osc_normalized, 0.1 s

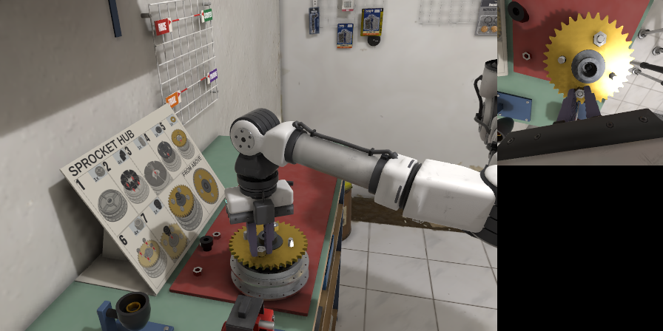R 557 416 111, 0 0 -100, -65 -76 0, 16. Base. Camera 193 902 558, 56 -71 -42, -80 -60 -5

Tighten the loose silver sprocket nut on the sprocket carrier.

[-0.001, -0.001, -0.002, 0.000, -0.001, -0.349, 0.87, 0.000, 0.000, 0.000]
